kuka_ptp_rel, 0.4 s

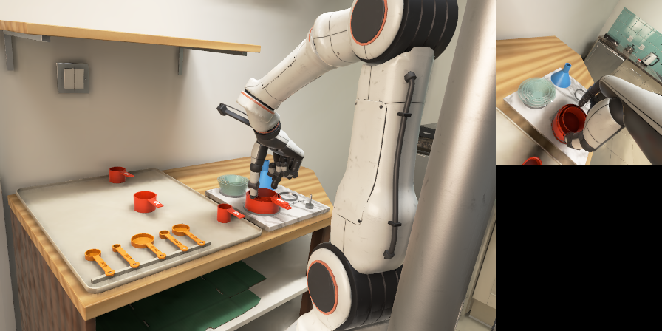R joints 27 -4 122 -57 53 74, 467 -315 963, 10 -1 -99, 5 -100 1, 50, tips 22 17 177, 21 115 178, 9 63 101, -14 60 88, -31 56 81. Torso joints 430. Base. Camera -110 490 1328, 60 -75 -30, -76 -64 9

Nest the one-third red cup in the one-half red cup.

PTP_REL {A1 -0.14, A2 -0.15, A3 -0.16, A4 0.08, A5 0.37, A6 -0.28}
GRIP(50.2)
SET_thumb({thumb_x -1.1, thumb_y -0.3, thumb_z 0.0})
SET_middle({middle_x 0.0, middle_y -0.5, middle_z 1.5})
SET_ring({ring_x 0.1, ring_y -1.4, ring_z 2.9})
SET_little({little_x 0.3, little_y -1.1, little_z 2.1})
